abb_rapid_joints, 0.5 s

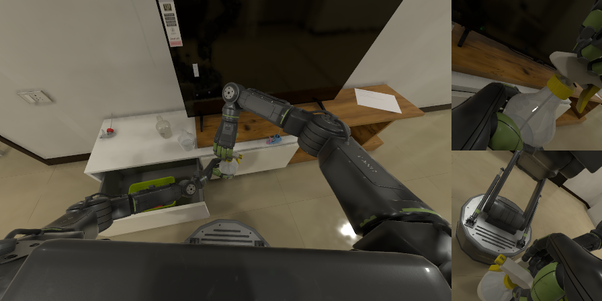R joints 73 5 -81 57 106 -102 -113, 436 0 629, -1 0 -100, -97 23 1, 43, tips 15 18 124, 22 76 125, 4 75 125, -13 76 122, -27 78 109. L joints 26 33 -78 83 89 18 31, 440 -5 491, 13 -93 -34, -99 -14 0, 68, tips 14 -5 124, 21 -88 125, 4 -88 125, -13 -87 122, -28 -89 109. Torso joints 182. Base. Camera 93 4 1139, 57 2 -82, 4 -100 0
T_ROB_R: MoveAbsJ [72.8,4.9,-81.4,57.0,105.8,-102.1,-112.9], vmax, fine, tool0;
T_ROB_R: g_MoveTo 42.5;
T_ROB_R: Set_thumb [14.8,18.0,124.3];
T_ROB_R: Set_index [21.5,75.7,125.4];
T_ROB_R: Set_middle [3.9,75.4,125.2];
T_ROB_R: Set_ring [-13.0,75.8,122.0];
T_ROB_R: Set_little [-27.3,78.1,109.1];
T_ROB_L: MoveAbsJ [26.3,32.8,-77.5,83.4,89.1,18.1,31.5], vmax, fine, tool0;
T_ROB_L: g_MoveTo 68.1;
T_ROB_L: Set_thumb [14.2,-4.7,124.3];
T_ROB_L: Set_index [21.0,-88.0,125.2];
T_ROB_L: Set_middle [3.8,-87.8,125.3];
T_ROB_L: Set_ring [-12.7,-87.2,121.8];
T_ROB_L: Set_little [-27.7,-89.3,109.2];
Set_torso [181.9];
Set_base [0.0,0.0,0.0];

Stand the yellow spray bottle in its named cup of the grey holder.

T_ROB_R: MoveAbsJ [72.5,3.7,-83.8,54.6,106.0,-101.5,-116.1], vmax, fine, tool0;
T_ROB_R: g_MoveTo 42.4;
T_ROB_R: Set_thumb [14.7,17.5,124.1];
T_ROB_R: Set_middle [4.2,75.0,125.3];
T_ROB_R: Set_ring [-13.0,76.0,122.1];
T_ROB_R: Set_little [-27.7,77.2,109.7];
T_ROB_L: MoveAbsJ [26.3,32.8,-77.5,83.5,89.3,18.0,31.3], vmax, fine, tool0;
T_ROB_L: g_MoveTo 53.4;
T_ROB_L: Set_thumb [15.9,-29.9,122.2];
T_ROB_L: Set_index [21.0,-75.0,125.1];
T_ROB_L: Set_middle [3.9,-80.6,124.3];
T_ROB_L: Set_ring [-12.5,-83.8,121.9];
T_ROB_L: Set_little [-27.4,-89.6,109.1];
Set_base [0.0,0.2,0.0];
